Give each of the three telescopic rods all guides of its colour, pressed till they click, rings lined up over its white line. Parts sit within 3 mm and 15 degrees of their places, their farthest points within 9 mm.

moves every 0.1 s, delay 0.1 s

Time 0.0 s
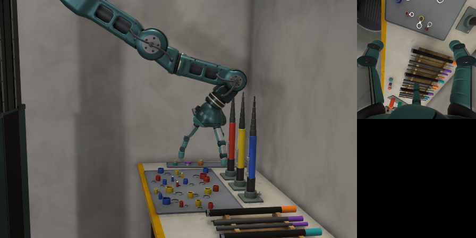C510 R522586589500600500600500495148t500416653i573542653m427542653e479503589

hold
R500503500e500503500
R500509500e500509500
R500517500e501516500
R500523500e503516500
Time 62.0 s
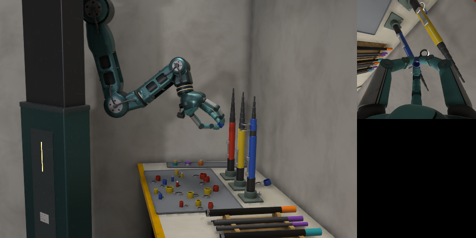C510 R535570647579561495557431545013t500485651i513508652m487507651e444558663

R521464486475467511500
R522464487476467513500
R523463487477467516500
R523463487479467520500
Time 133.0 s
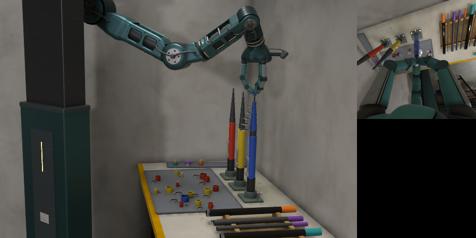C510 R562539633501600500442500418003t500491651i509505650m491505651e497513639

hold
hold
hold
hold
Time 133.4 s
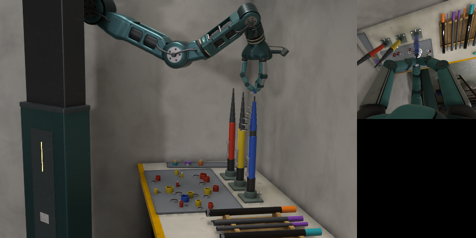C510 R563538633500600500442500418003t500491651i509505650m491505651e497512639

hold
R500492501
R499487500500501500500
R487497498500502500500
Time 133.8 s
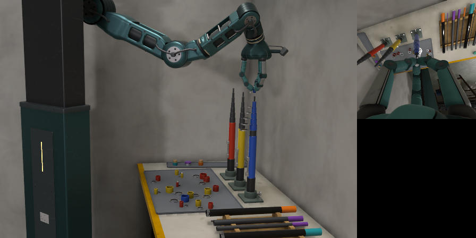C510 R562537633500600500442500418003t500491651i509505650m491505651e498511639

R474516496501504500500
R467537495501506499500
R465552494501508499500
R466561493501510499500
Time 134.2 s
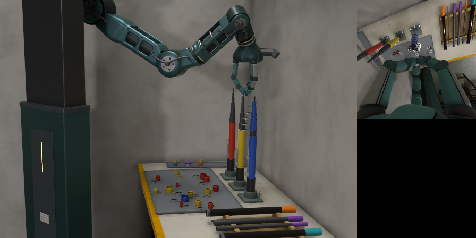C510 R553543632501600501437501422003t500491651i509505650m491505651e491522638

R469563494501510499500
R471564494500510499500
R473565493500511500500
R474565493500511500500
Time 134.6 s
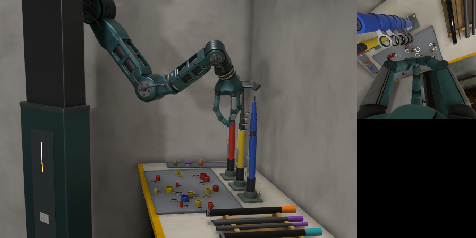C510 R539570629503600502426503432003t500491651i509505650m491505651e472543642

R475566494500511501500
R476566494499510501500
R478566494499509501500
R480562495499508501500
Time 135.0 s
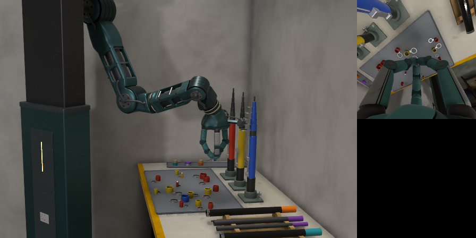C510 R528599626502600501416502445003t500491651i509505650m491505651e456553647

R483556496499507501500
R489545497499505501500
R494533499
R498520500
